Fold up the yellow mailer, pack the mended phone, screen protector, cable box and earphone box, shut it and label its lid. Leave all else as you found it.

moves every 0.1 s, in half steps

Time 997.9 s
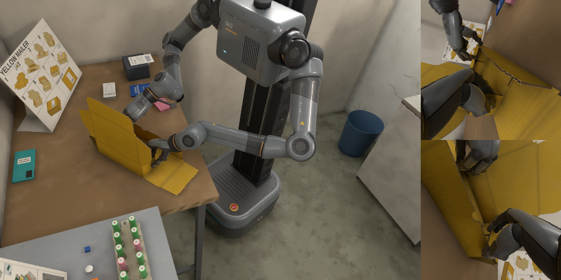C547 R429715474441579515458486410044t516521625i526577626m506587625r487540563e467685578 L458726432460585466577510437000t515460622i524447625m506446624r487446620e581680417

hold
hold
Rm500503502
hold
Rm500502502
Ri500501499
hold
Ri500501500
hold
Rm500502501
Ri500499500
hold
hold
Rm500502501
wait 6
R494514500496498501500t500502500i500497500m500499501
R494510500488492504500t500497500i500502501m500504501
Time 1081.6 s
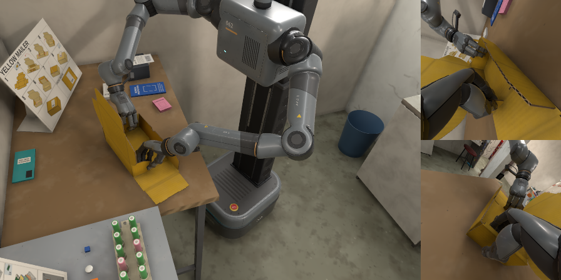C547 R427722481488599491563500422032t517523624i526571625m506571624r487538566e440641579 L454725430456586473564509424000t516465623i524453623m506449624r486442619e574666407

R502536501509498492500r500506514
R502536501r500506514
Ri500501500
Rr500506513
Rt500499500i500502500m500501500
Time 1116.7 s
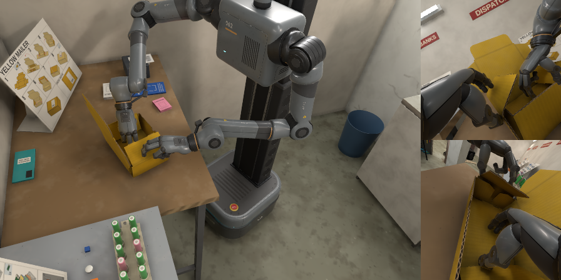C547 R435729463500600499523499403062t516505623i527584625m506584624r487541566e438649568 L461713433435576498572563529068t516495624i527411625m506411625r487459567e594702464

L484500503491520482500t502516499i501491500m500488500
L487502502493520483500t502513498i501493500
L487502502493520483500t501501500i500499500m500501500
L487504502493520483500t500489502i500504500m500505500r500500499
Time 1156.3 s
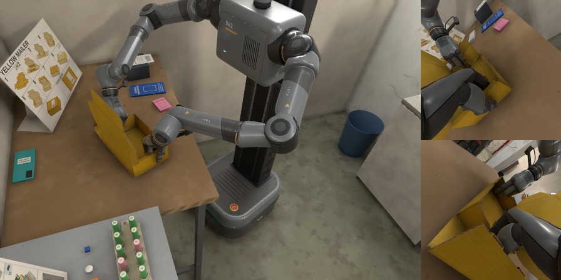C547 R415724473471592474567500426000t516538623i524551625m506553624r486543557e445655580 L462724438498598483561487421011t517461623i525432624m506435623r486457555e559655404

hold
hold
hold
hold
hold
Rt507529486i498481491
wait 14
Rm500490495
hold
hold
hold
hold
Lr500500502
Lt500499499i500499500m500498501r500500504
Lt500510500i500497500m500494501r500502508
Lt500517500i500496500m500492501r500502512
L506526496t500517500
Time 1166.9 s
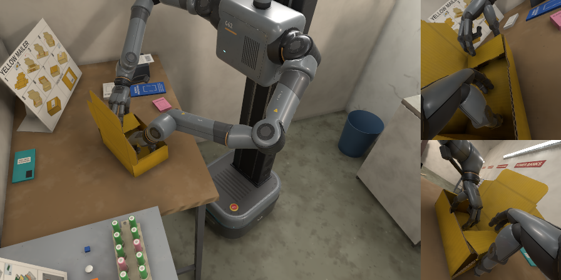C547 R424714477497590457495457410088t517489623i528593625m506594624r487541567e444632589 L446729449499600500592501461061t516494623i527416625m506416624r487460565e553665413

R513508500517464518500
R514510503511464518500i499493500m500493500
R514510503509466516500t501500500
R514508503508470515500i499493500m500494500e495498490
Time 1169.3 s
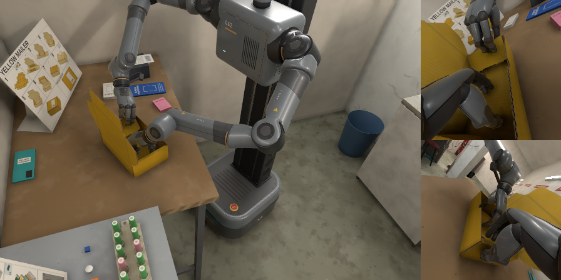C547 R429717479491594467540473413027t516515624i525558623m506560622r487542559e442630586 L446729449499600500592501461061t516494623i527416625m506417624r487460565e553665413

Rt501505499m500501501r500501498
Rt501504500m500502501r500500499
R504500493499492502500t500503500m500501500
R510502495498482506500t500501500i500499499m500499499r500500501
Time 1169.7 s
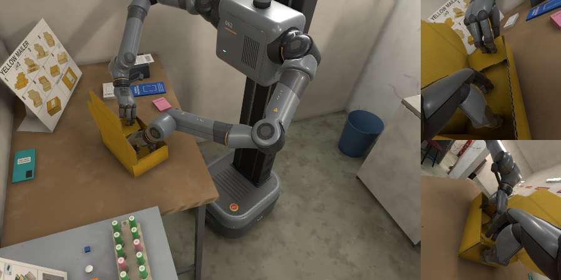C547 R429717479491594466544473414031t516512624i525559624m506561623r486542557e442630585 L446729449499600500592501461061t516494623i527416625m506416624r487460565e553665413

R513508494505478510500t500501500i500500499m500499500r500500501
R511514491516482516500t501503500m500499500
R508516490519484519500
R503514492516486516500t502507500i500504502m500504501r500499503
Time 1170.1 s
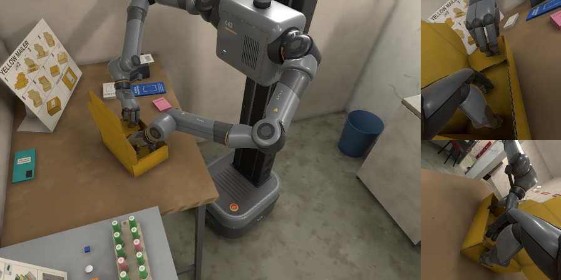C547 R431719478483595474558488419034t516509624i525559623m506560623r487542558e440629582 L446729449499600500592501461061t516494623i527416625m506416624r487460565e553665413

R499512497509486511500t502514499i500502501m500500501r500498508
R496512501506486508500t501521498i500498500m500496499r500499504
R494512498502488507500t501524497i499493497m500492497r500500499
R495510496503488503500t501520497i499492497r500500497
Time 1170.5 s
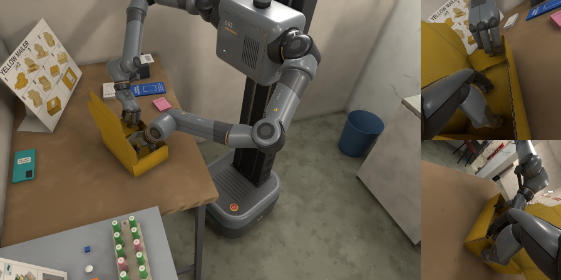C547 R429720480479595476565495424022t516518623i524558623m506556622r487541562e440629580 L446729449499600500592501461061t516494623i527416625m506416624r487460565e553665413

R485506495511490499500t501519497i499492497m500495498r500500497
R467500493522498497500i500495499m500497500r500500497
R466498495525502496500t500515498i500494499m500496500
R482500498522502493500t499511498i499494499m500494499r500501498
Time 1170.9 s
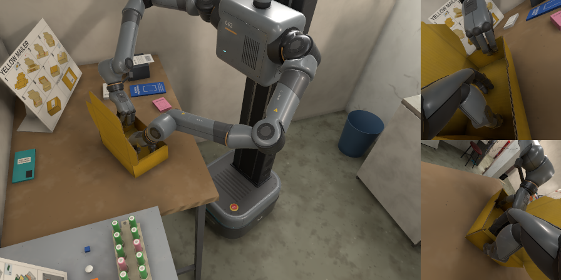C547 R425720480482598489567504426006t518531622i524553622m506553622r487541558e438630576 L446729448499600500592501462061t516494623i527415625m506416624r487460565e553665413

R493502502516502491500t498509498i499493498m500493497r500501498
R495502503513500492500t499509498i499492498m500492497
R495504503512500496500t499510498i499492498m500491497r500501499
R494508504509502499500i499491497 L504526499
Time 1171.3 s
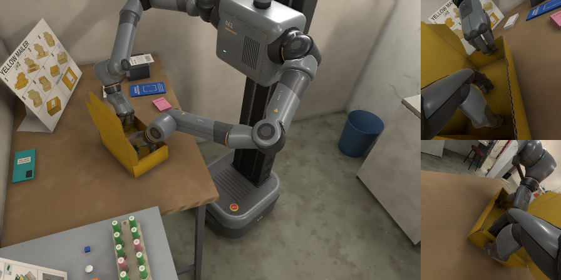C547 R425720480487599498567507426004t516530623i524551623m506551623r486542557e436630572 L446729448499600500592501462061t516493623i527415625m506415624r487460565e553665413

R494508506506502502500
R494510506505502504500
Rm500491496e499494497 L503526499
R491512508
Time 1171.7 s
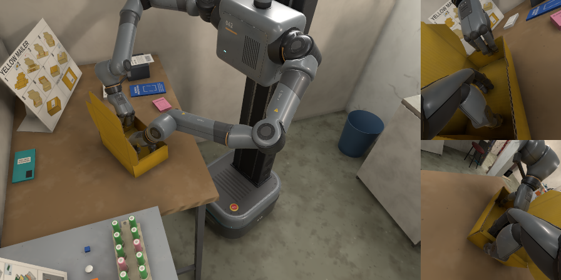C547 R425720480485599500566510425004t516530623i524551623m506551623r486543557e436630571 L446729448499600500592501462061t516493623i527415625m506415624r487460565e553665413

hold
R491512508503500499500
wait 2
R493518508t498510497i500493497m500493496
R494524506t498509497i500494497 L505526497
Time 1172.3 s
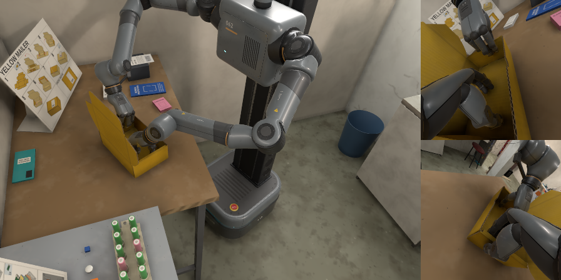C547 R425720480485599500566510426004t516530623i524550623m506551622r486543557e436630571 L446729449499600500592501462061t516493623i527415625m506416624r487460565e552665413

R494528506t498508498i500495498m500494497
R494530506t500508498m500494497
R494530506i500496499
R494528504t502507499m500494498
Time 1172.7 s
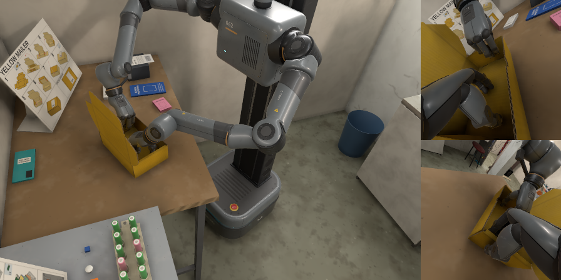C547 R426723480484599500566510426004t513529623i524550623m506550621r486543557e436631570 L446729449499600500592501461061t516493623i527415625m506415624r487460565e553665413

R494528506m500495498
R494524506
R494520506
hold
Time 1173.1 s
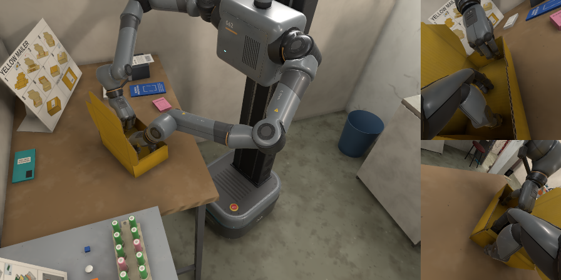C547 R426725480484599500566510426005t513528623i524549623m506549621r486543556e436632570 L446729449499600500592501461061t516493623i527415625m506415624r487460565e553665413

hold
R494522506i500498499
R494526506t502507498m500496499
R494528506504500499500
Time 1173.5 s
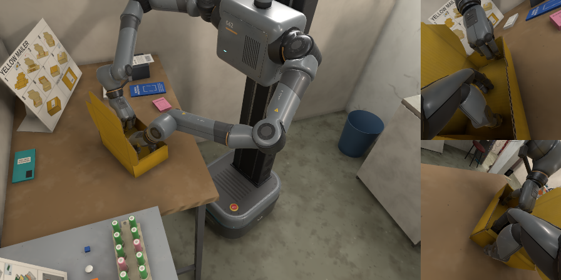C547 R426725479484599500566510426005t514528623i524549623m506549621r486543555e436632569 L446729449499600500592501461061t516493623i527415625m506415624r487460565e553665413

R494528506t504510498i500501500m500500501
L501526498
R493526508503502497500t503509498
hold
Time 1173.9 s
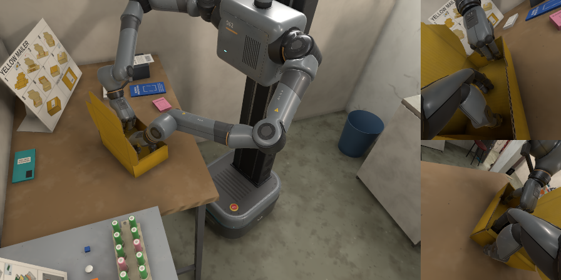C547 R425726479482598501566513426006t515528623i524550623m506550622r486543554e436632569 L446729449499600500592501461060t515492623i527415625m506415624r487460565e553665413

hold
R496526507504502495500t502508498
R496526507506502496500t502507498m500499500
R496528505505502497500t502506499i500500501
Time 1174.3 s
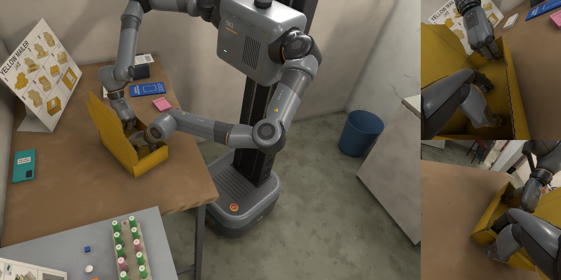C547 R425726479480598502566514426006t515528623i524551623m506550623r486543554e436632569 L446729449499600500592501461060t515492623i527415625m506415624r487460565e553665413

R496528505505502497500
Rt502505499m500499500
Ri500500499
Rm500500501
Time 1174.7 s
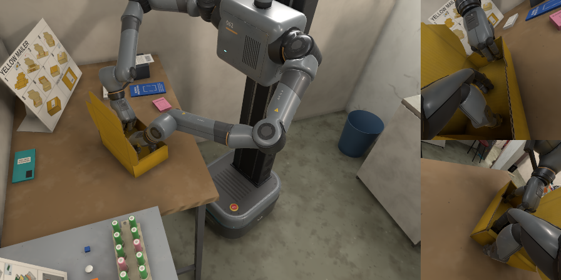C547 R425726479479598503565516426007t516527623i524551624m506550623r486542553e435632568 L446729449499600500592501461060t515492623i527415625m506415624r487460565e553665413

Ri500501500
Rt501504500m500500499r500500502
Rt500501500m500499499r500500501
Rt500499500m500500499
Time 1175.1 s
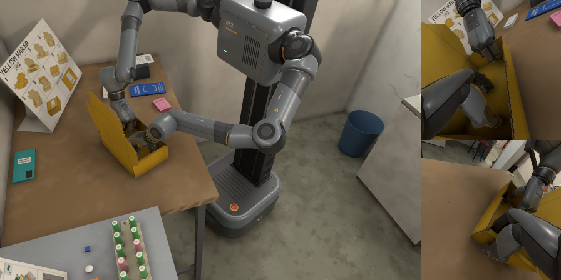C547 R425726479479598503565516426008t516526623i524552624m506551623r486542553e435632568 L446729449499600500592501461060t515492623i527415625m506415624r487460565e553665413

Ri500501499m500501500r500500501
Rt500499500i500502500m500503501
Rm500503500
Rt500499499m500502500
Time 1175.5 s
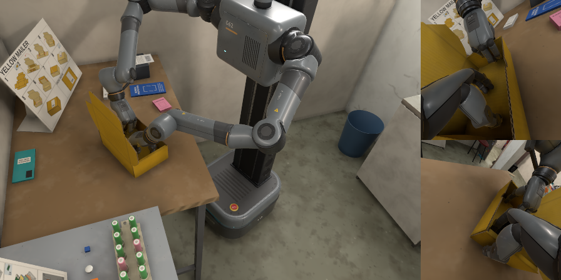C547 R426727479479598503566516426013t516524623i524554623m506554623r486542551e435632568 L446729449499600500592501461060t516492623i527415625m506415624r487460565e553665413

Rr500500502
Rt500498499i500502500m500502500
Rt501495501i501511501m500511501r500499506
Rt501496501i501513501m500513501r500500510
Rt501499501r500499516
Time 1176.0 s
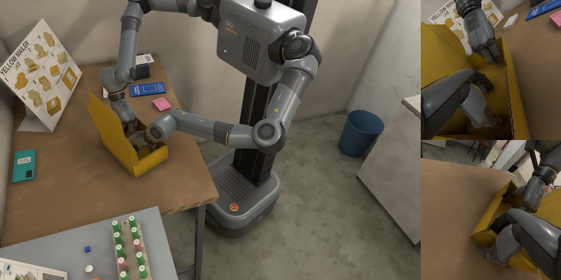C547 R426727479479598503566516426026t516520623i525563624m506563624r486542553e435632568 L446729449499600500592501461060t516492623i527415625m506415624r487460565e553665413

Ri501506500m500506500r500500518
Rt500497500i501507500m500507500r500500512
Rt500498500i501507500r500502510
Rt501500500i501507501m500504501
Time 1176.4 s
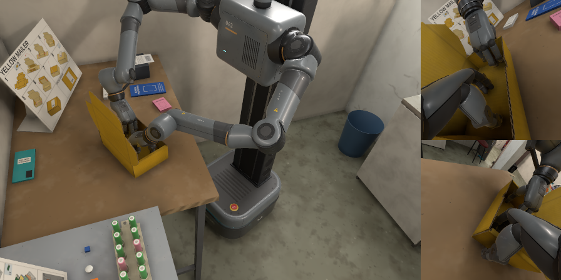C547 R426728480480598504565516426035t516519623i526570624m506572624r487543568e435633568 L446729449499600500592501461061t516493623i527416625m506416624r487460565e553665413

Rt500502500i501506501r500500509
R494516504503500497500i500501500
Ri500499500r500500507
hold
Rr500499506
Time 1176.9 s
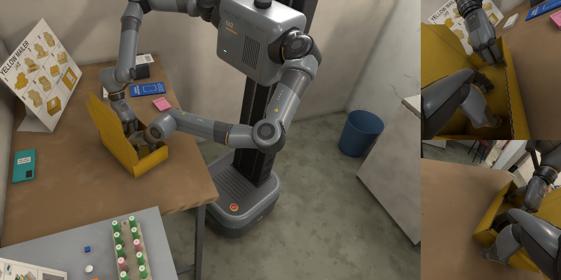C547 R426727480480598503566516426036t517520623i526574625m506573625r487542570e435633568 L446729449499600500592501461061t516493623i527416625m506416624r487460565e553665413

R494514504
R495504503r500498505
R495492503t500499500i500501500m500501500
R493480502499502496500
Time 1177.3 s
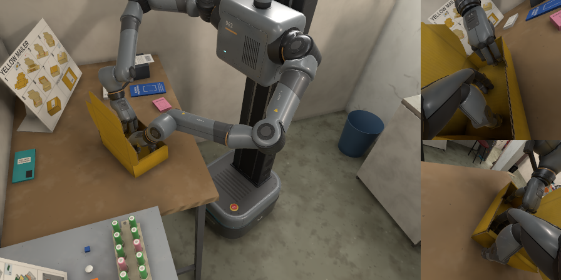C547 R426725480481598504566516426037t517520623i526574625m506574625r487541574e435632568 L446729449499600500592501461061t516493623i527416625m506416624r487460565e553665413

R493472502497502495500r500498500
R496480501r500498499
Rr500499498
R499502497r500499495
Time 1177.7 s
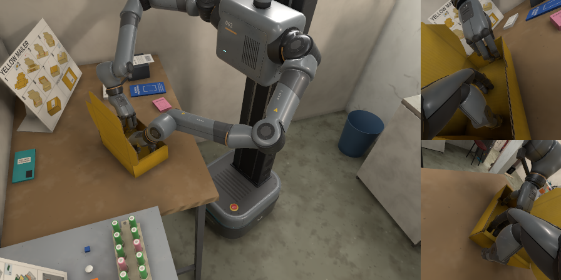C547 R425722480482598503565514426038t516520623i526574625m506574625r487539573e436630570 L446729449499600500592501461061t516493623i527416625m506416624r487460565e553665413

Rr500500495
Rr500501495
hold
hold
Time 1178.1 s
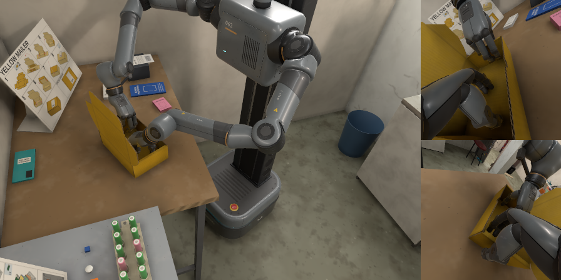C547 R426722480482598503565514426038t516520623i526574625m506574625r487540567e436630570 L446729449499600500592501461061t516493623i527416625m506416624r487460565e553665413

R495504496
hold
hold
hold
R500478500e501482504
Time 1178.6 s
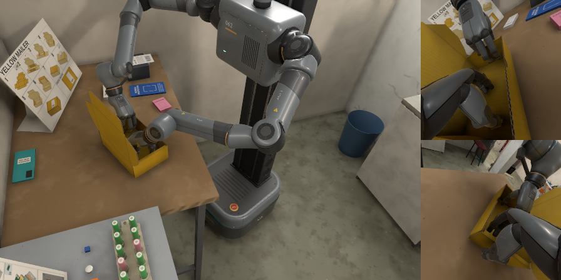C547 R425722480482598503565514426038t516520623i526574625m506574625r487540567e436630570 L446729449499600500592501461061t516493623i527416625m506416624r487460565e553665413

R499454502t500497500i500503500m500503500e502470511
R496446505t500491500i501508500m500508500e506470519
R496448507t500486500i501513500m500513500e507474522
R485452514t500483500i502516500m500516500e507476517
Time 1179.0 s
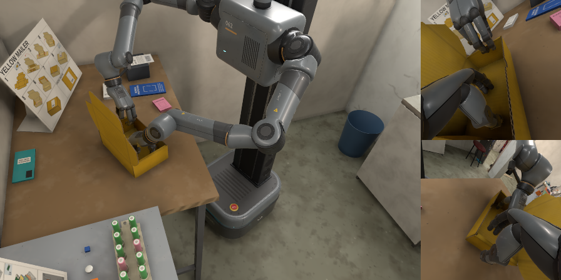C547 R426712481482598503565514426049t516514623i527580625m506580625r487540567e437624574 L446729449499600500592501461061t516494623i527416625m506416624r487460565e553665413

R474458521500500500500t500483500i502516500m500517500
R468466527492498506500t501486500i501513500m500518500
R463470530483496511500t501487498i501510499m500514499
R462476531479496512500
